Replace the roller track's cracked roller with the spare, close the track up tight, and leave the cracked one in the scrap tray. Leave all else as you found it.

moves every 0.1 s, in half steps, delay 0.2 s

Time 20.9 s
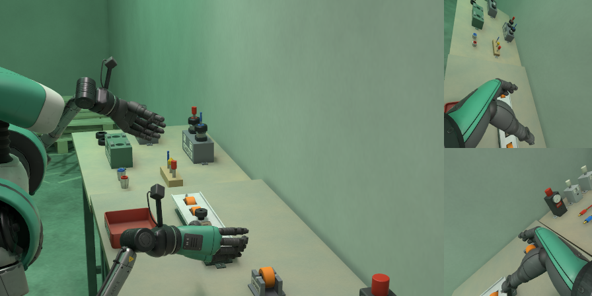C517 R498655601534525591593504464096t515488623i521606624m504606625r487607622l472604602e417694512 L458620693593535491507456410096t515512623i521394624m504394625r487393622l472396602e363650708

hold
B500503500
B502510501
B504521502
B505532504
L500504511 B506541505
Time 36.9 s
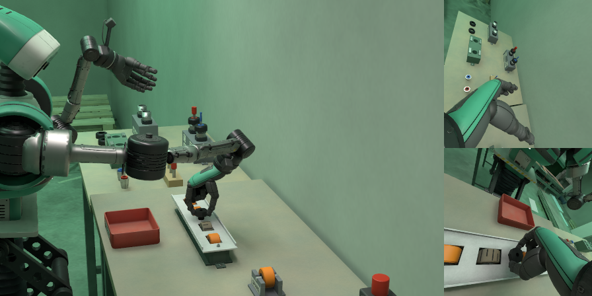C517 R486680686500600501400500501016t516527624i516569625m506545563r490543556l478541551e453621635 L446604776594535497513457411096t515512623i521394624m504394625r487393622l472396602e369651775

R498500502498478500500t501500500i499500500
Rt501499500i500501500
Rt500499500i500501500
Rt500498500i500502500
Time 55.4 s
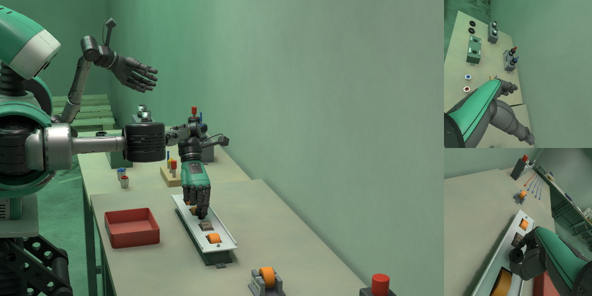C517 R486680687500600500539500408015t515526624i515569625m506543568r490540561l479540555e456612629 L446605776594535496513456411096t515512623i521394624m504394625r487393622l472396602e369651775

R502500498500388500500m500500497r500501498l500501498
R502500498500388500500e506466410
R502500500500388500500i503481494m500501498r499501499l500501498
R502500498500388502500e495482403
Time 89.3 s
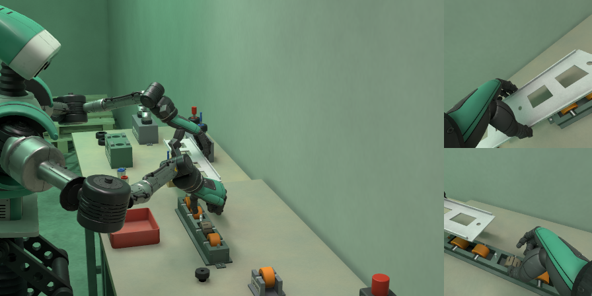C517 R489672673487587548597500526028t515517625i515576626m506543574r490540566l479539560e442626563 L474661744500600498404500474084t516502625i521403625m504403625r488403622l473406608e379633781

hold
R498498500
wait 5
R498500498
hold
hold
hold
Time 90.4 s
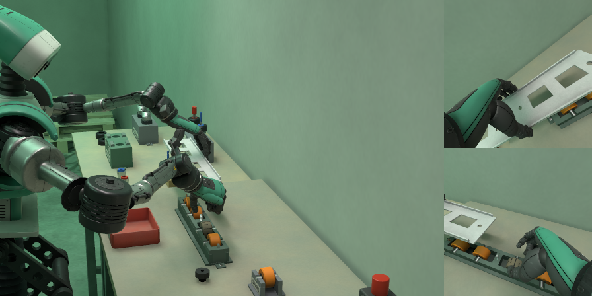C517 R489672673487587548597500526028t515517625i515576626m506543574r490540566l479539560e442626563 L474661744500600498404500474084t516502625i521403625m504403625r488403622l473406608e379633781

R498512498
R496526498e500502500
R496540498500500502500
R498542498t500503500i500496500
R498536498t500509500i500490500
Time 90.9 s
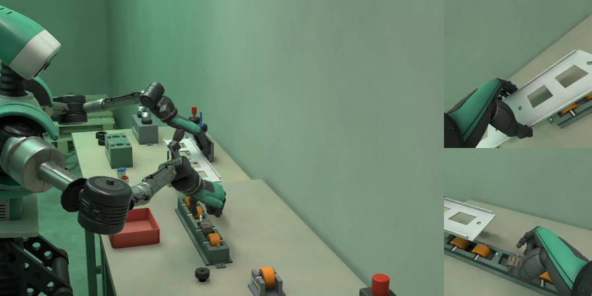C517 R489676673487587548597500526028t515517625i515576626m506543574r490540566l479539560e441626563 L474661744500600498404500474084t516502625i521403625m504403625r488403622l473406608e379633781

R498524500t500512500i500487500
R498512500t500503499i500497499
Rt501507498i501492498m500500499r500500499l500500499 Lt500460497
Rt501513497i502486496m500500497r500500497l500500497
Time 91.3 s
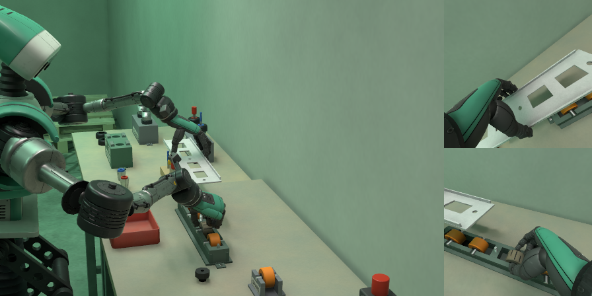C517 R489682673487586548597500526014t515527625i515566626m506543574r490540566l479539560e441629564 L474661744500600498404500474084t516502625i521403625m504403625r488403622l473406608e379633781

Rt502521494i503479493
Rm500500497r500500497l501500497
Rt502520493i503480493m500500497r500500497l501501498
Rm500500497l501501498
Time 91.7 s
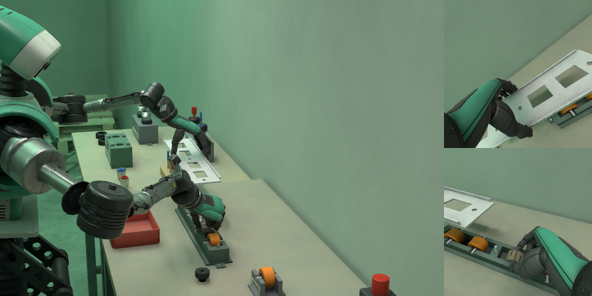C517 R489683673487587548597500526010t515528624i516564625m507543571r490540563l479540557e441629564 L474661744500600498404500474084t516502625i521403625m504403625r488403622l473406608e379633781

R500492500t502520494m500500497r500500497l500500498
R500484500
R498468500m500500497r500501497l500500498
R496454500
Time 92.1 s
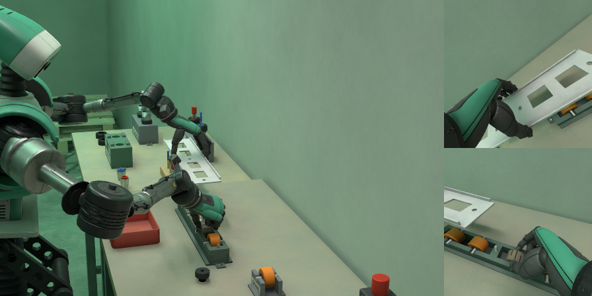C517 R489682673487586548597500526010t515529624i515564625m507544568r490540560l479540554e441628564 L474661744500600498404500474084t516502625i521403625m504403625r488403622l473406608e379633781

R488444503502498500500m500500497r500501498l500501498
R474442506502494500500
R445460510504488502500m500501498r500501498
R421480517506484502500e489490485
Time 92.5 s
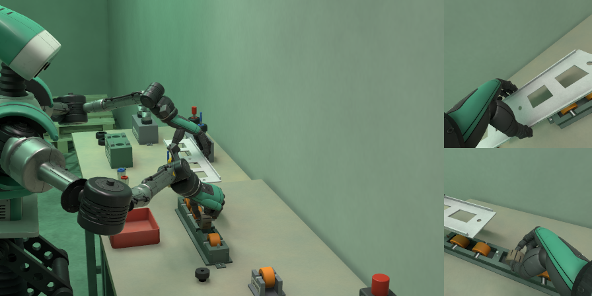C517 R487672673486586549596500527010t515529624i515564625m507544564r490541557l478541552e441625562 L474661744500600498404500474084t516502625i521403625m504403625r488403622l473406608e379633781

R402496521508482505500
R396502523508480505500r499501499l500501499
R392506525508478505500 Lt499460497r501507501
R392506525508478505500
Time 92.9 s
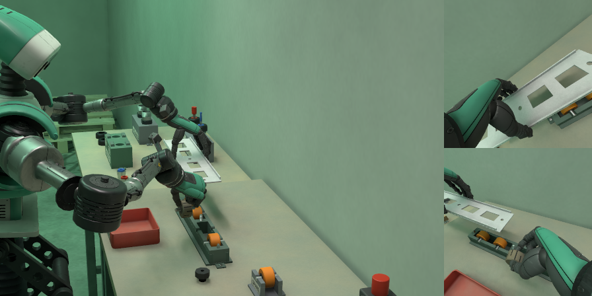C517 R469669677479584550593501538011t515529624i515564625m507545563r490542556l478541551e439625560 L474661744500600498404500474084t516502625i521403625m504403625r488403622l473406608e379633781

R398506523508478505500
R406504522508480503500e500514504
R427502517506484502500e504508506
R451502511504490502500
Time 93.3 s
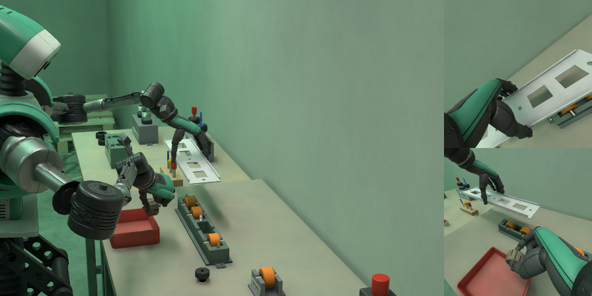C517 R447670682469580551585501552011t515529624i515564625m507545563r490543555l478542551e438628560 L474661744500600498404500474084t515502625i521403625m504403625r488403622l473406608e379633781

R476500504
hold
hold
hold
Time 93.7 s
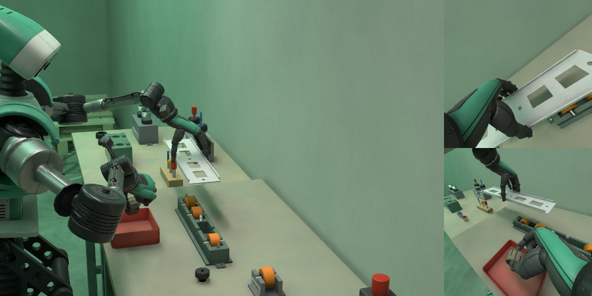C517 R438670684465579551582500557011t515529624i515564625m507545563r490543555l478542551e438629560 L474661744500600498404500474084t515502625i521403625m504403625r488403622l473406608e379633781

R496512500
R492526501
R488542501
R488552499
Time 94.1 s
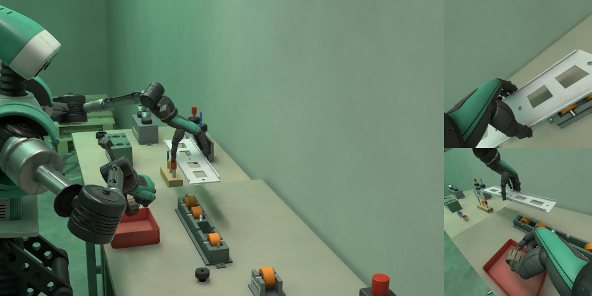C517 R437673684465579551582500557011t515529624i515564625m507545563r490543555l478542551e438631561 L474661744500600498404500474084t515502625i521403625m504403625r488403622l473406608e379633781

R492550499
R496538500
R500524500
R500514500t501515495i502485495
